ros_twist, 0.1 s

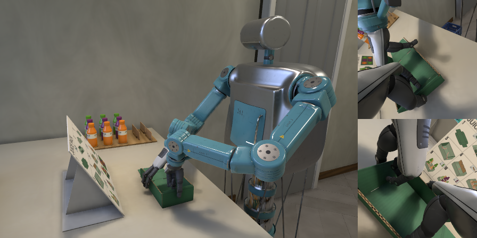R 460 -64 881, -15 -3 -99, 98 15 -15, 96, tips 15 -37 105, 21 129 107, 4 130 108. L 458 55 892, -1 30 -95, -5 95 30, 10, tips 16 -29 124, 16 -65 126, 7 -43 71. Base. Camera 786 809 1408, -39 -88 -27, -92 40 2

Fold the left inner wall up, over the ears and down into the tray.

right_twist: {linear: {x: 0.000, y: 0.000, z: 0.000}, angular: {x: 0.00, y: 0.00, z: 0.00}}
right_gripper: {position: 0.096}
right_thumb: {thumb_x: 0.000, thumb_y: 0.000, thumb_z: 0.000}
right_index: {index_x: 0.000, index_y: 0.000, index_z: 0.000}
right_middle: {middle_x: 0.000, middle_y: 0.000, middle_z: 0.000}
left_twist: {linear: {x: -0.002, y: 0.013, z: 0.000}, angular: {x: 0.00, y: 0.00, z: 0.00}}
left_gripper: {position: 0.000}
left_thumb: {thumb_x: 0.000, thumb_y: 0.000, thumb_z: 0.000}
left_index: {index_x: 0.000, index_y: 0.000, index_z: 0.000}
left_middle: {middle_x: 0.000, middle_y: 0.000, middle_z: 0.000}
cmd_vel: {linear: {x: 0.000, y: 0.000}, angular: {z: 0.00}}
